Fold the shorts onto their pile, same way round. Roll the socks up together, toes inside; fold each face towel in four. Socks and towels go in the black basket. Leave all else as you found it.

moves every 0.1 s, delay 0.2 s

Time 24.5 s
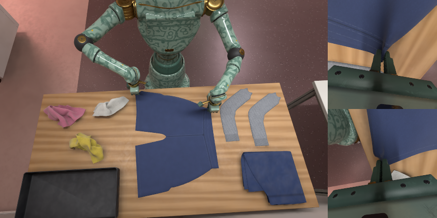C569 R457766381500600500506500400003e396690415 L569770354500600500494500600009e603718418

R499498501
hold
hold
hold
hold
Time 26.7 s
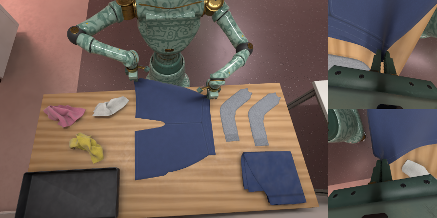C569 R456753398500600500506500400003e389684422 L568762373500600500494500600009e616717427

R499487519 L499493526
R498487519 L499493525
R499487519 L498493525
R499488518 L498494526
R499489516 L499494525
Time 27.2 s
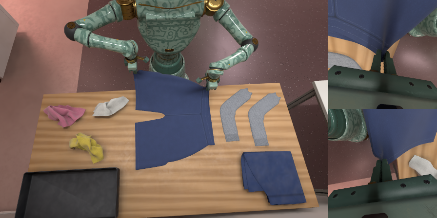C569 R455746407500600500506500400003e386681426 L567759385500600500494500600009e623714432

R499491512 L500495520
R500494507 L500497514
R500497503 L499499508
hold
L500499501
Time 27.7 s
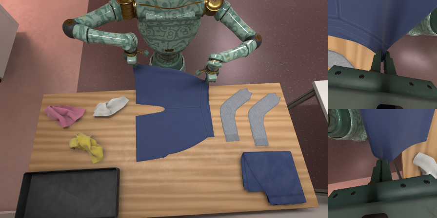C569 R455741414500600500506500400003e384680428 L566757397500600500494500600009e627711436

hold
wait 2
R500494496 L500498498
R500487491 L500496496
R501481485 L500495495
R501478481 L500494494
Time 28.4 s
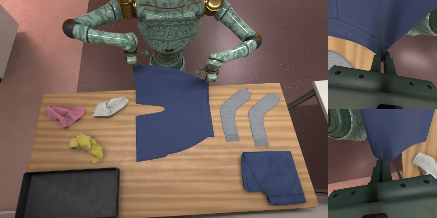C569 R455740413500600500507500400003e384679428 L566756397500600500494500600009e627711436

R501477479e505485496 L500494493e496500496
R501478478 L500494492e496501496
R502479477 L500494492
R502480476 L500494492
R501482476 L499494493
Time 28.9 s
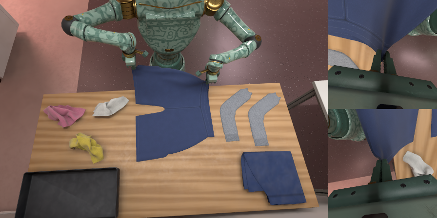C569 R455729403500600501506501400003e387673426 L566754393500600500494500600009e626710434

R501483475499501500500 L499494492
R501483474 L500494492
R502484474 L500495493
R502488479 L500496494
R501493486 L500497496
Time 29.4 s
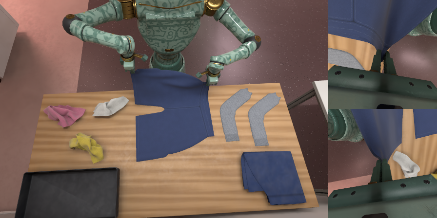C569 R456720390500600501506501400003e392668422 L566751388500600500494500600009e624708431

R500496493
hold
hold
hold
hold
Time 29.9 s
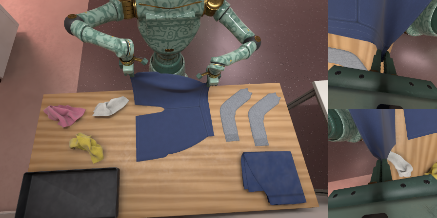C569 R457716383500600500506500400003e395666420 L566750386500600500494500600009e623708430

hold
hold
hold
B501500500
B503500500
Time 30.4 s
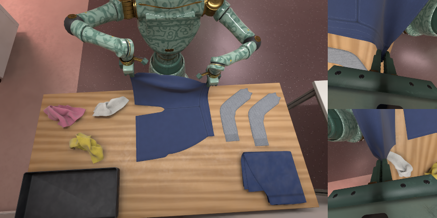C569 R457716383500600500506500400003e395666420 L566750386500600500494500600009e623708430

B505500500
B508500500
B511500500
B514500500
B516500500
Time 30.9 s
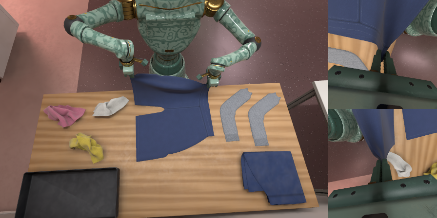C569 R457716381500600500506500400003e395666418 L566749385500600500494500600009e623708428

B518500500
B521500500
B523500500
B523500500
B524500500
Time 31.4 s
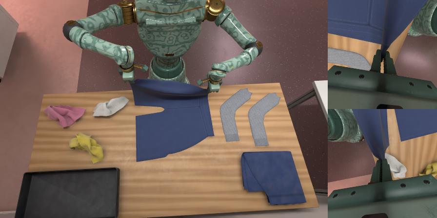C569 R458716372500600500506500400003e395666409 L567749376500600500494500600009e624708419

B526500500
B526500500
B526500500
B526500500
B526500500
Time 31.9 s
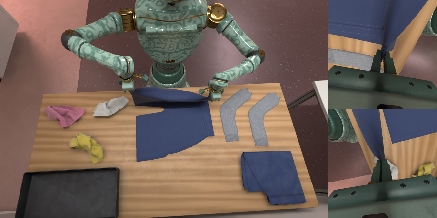C569 R459716358500600500506500400003e396666396 L567750362500600500494500600009e625708405

B525500500
B523500500
B522500500
B521500499
B519500499
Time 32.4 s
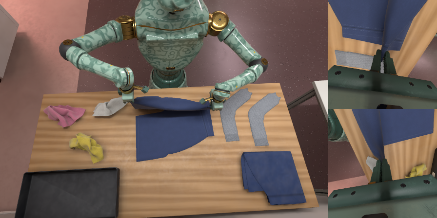C569 R459716345500600500506500400003e397666382 L568750349500600500494500600009e625708392

B516500500
B514500500
B512500500
B509500500
B506500500
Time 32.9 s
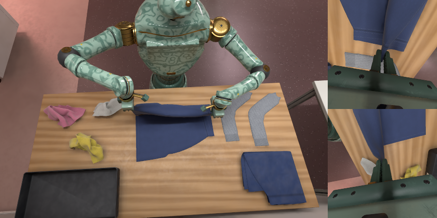C569 R460716336500600500505500400003e397666373 L569750339500600500494500600009e626708382

hold
L500499501
hold
hold
hold
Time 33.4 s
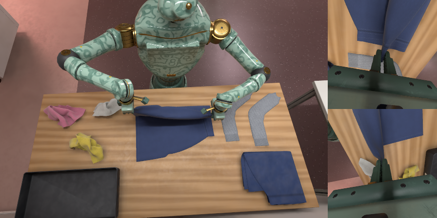C569 R460716333500600500505500400003e397666370 L569750336500600500494500600009e626708380

hold
hold
R500500500
R500503494 L500501499
R501507487 L501502497
R501511480 L501504494
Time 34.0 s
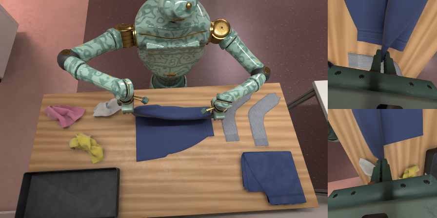C569 R460716333500600500505500400003e397666370 L569750336500600500494500600009e626708380

R501515476 L501505493
R501517474 L501505493
R501518475 L502505493
R501518475 L502506493
R501518476 L501507494
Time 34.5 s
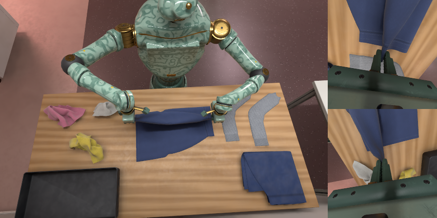C569 R460723322500600501505501400003e402669365 L569752333500600501494499600009e625709379

R501519476 L501507494
R501520477499499500500 L501507494
R501520478 L501508493
R501521479 L501508494
R501522480 L501508494
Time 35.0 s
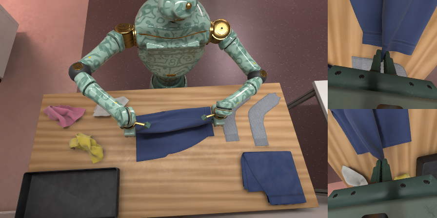C569 R461734309500600501506501400003e409674359 L570756329500600501494499600009e623712378

R501522481 L501508494
R501523481 L501508494
R501523482 L501509495
R501524482 L500509495
R501525483 L501510494
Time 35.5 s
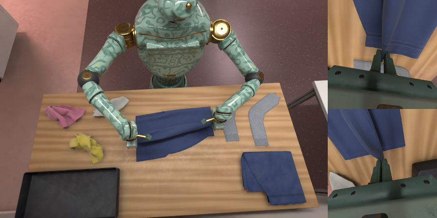C569 R462746298500600500506500400003e416681354 L570761326500600500494499600009e621715378

R501526483 L501510495
R501526484 L501511495
R501526485 L501511495
R500526486 L501510495
R500522489 L500508496
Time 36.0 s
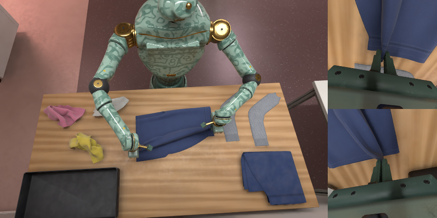C569 R463760289501600500506500400003e426690350 L570766323500600501494499600009e618718377

R500515492 L500506498
R500507497500500501500
hold
hold
hold
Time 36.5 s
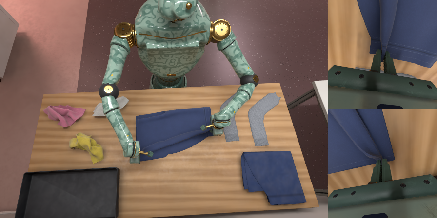C569 R463770283500600500506500400003e435697348 L571771321500600500494500600009e617721377

hold
R499493506 L500497501
R499486512 L500494503
R499478519 L499491505
R499474524500500500500 L499490505
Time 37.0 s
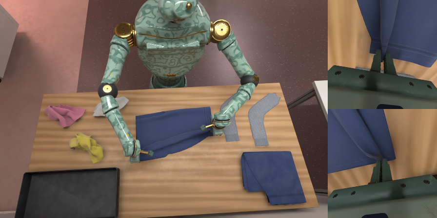C569 R463768285500600500506500400003e433696348 L571770321500600500494500600009e617720377

R498471527 L500489506
R498471528 L500489507
R499471527 L499489507
R499471527 L499489506e503497501
R498472528 L499489507
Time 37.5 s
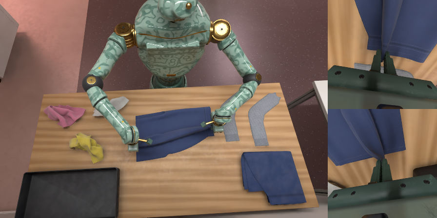C569 R462754298500600499506499400003e418686353 L570765324500600500494500600009e619718378

R498472528 L500490508
R499469530 L499489508
R499467532 L499488509
R498465534 L499487510
R498464535 L499488511
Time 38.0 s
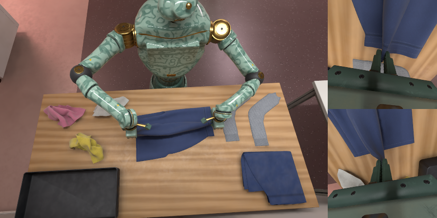C569 R461739312500600499506499400003e408677359 L570759327500600500494500600009e621715378

R498466534 L499489511
R498470531501500500500 L499490510500500500500
R499475525 L499491508
R499483517 L499494506
R499494506 L500498502
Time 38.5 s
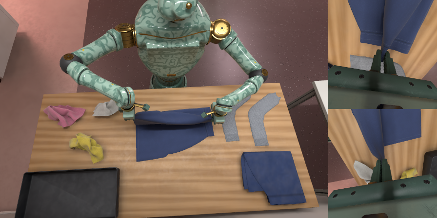C569 R460722329500600499506499400003e399669368 L569753333500600500494500600009e624711379

R500503496 L501501499
R501514486 L501505496
R501523478 L501508494
R502530472 L501510493
R502533468 L500511492
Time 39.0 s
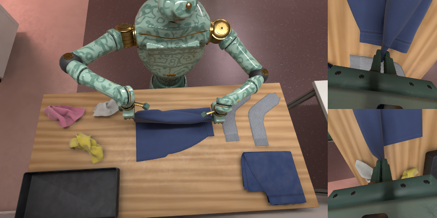C569 R460724327500600501506501400003e399668368 L570754333500600500494500600009e625710379

R502534468 L501511491
R501534469 L501511491
R501533472 L501511493
R501530475 L501511494
R501529476 L501510494
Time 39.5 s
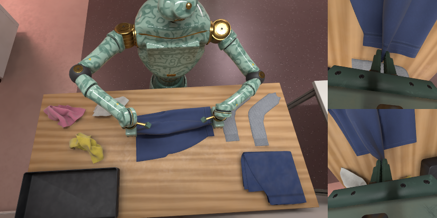C569 R461742311500600501506501400003e407677360 L570760328500600500494500600009e622714378

R502529477 L501510493
R502530478 L501511493e493510500
R501530478 L501511494
R501530478 L501511494
R501529479 L501511494
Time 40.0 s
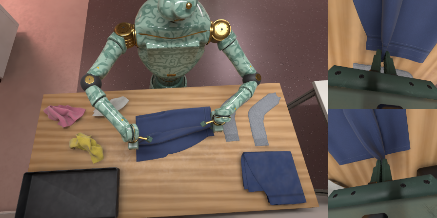C569 R462758298500600501506501400003e416686354 L570766324500600500494500600009e619718378

R501523484 L501509495
R501516489 L501507497
R501507495
L500500500
R500500500
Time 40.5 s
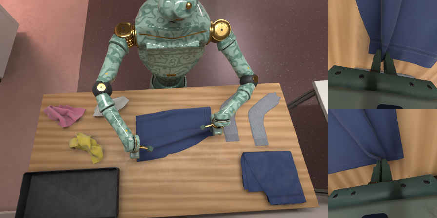C569 R462770290500600500506500400003e427695350 L571771321500600500494500600009e616722378

hold
hold
R500499500500500500510 L500499500500500500505
R500499500500500500507
R500499500500500500516 L500500500500500500515
R500500499 L500500498
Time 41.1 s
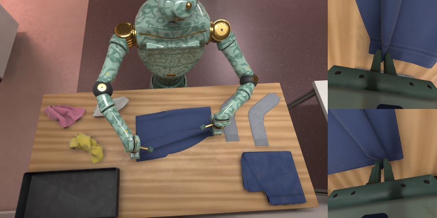C569 R462771289500600500506500400013e427695350 L571771321500600500494500600014e616722378

R501500497500500500526 L500499497500500500519
R501499496 L500499495
R500498494500500500511 L500499492500500500511
R500496489 L501496486
R501492486 L501491481
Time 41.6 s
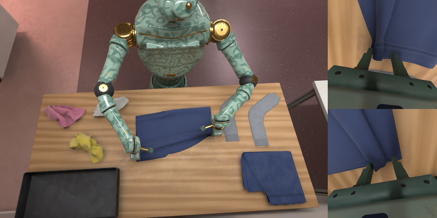C569 R463771288500600500506500400048e429696349 L571771320500600500494500600048e615722377

R500487490 L501486484
R500482496 L500482491
R500477501 L500476496
R500474504 L500473499
R499477505 L500476499
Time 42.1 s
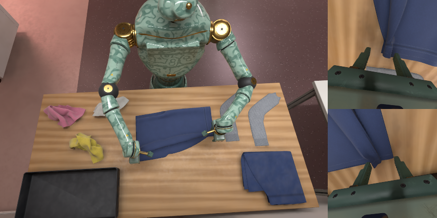C569 R463765283500600500506500400059e434694348 L571766312500600500494500600059e612718372

R499483505 L500482500
R500491503 L500490500
hold
hold
hold
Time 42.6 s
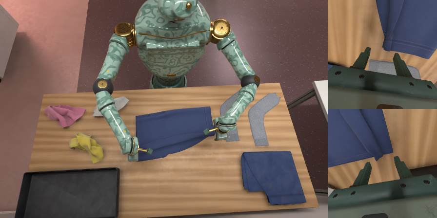C569 R463756285500600500506500400059e430688349 L571756311500600500494500600059e613712370

R503499504500504500504 L495499502500496500504
R507499508500509500508 L490499504500491500508
R510500512500513500500 L485499505500487500500
R513500515500516500504 L482500505500484500504
R513500516500517500500 L481501505500482500500
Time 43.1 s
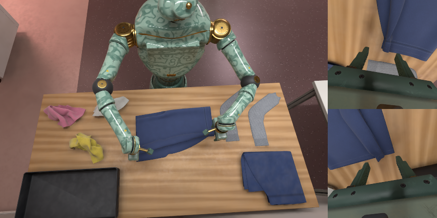C569 R464755286500600500500500400067e430687349 L569756312500600500488500599067e612712370

R513500516500518499504 L482501505499482500504
R513501515500518499500 L483500505499483500500
R512501514500518500504 L483501506500483500505e493501496
R511501513500517500500 L485501505501483500500
R510502513500517500505 L485502505500483500504
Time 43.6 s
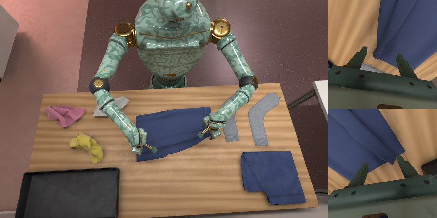C569 R471756294500600500469500405075e426687350 L560756314500600499457501590075e610710367

R510502513500517500500 L486502505500482500500
R510502512500517499504 L487502505500482500504
R509502511500518499500 L488502505500483500500
R508503511500518500504 L488502505500483500504
R508503511500518500500 L489503505500482500500
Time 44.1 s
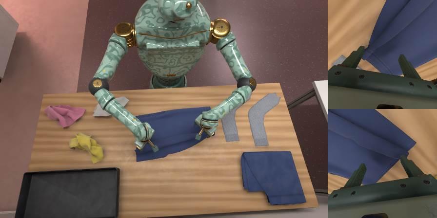C569 R477757301500600500440500420088e425689350 L552757317500600500430500572088e606710365

R507504511500517500504 L490503504500482500504
R506504510500517500500 L491504504500483501500
R505504509500517499504 L492504504499483500505
R505504509500518499500 L493505504500483500500
R504504508500518500505 L493504504500483500504
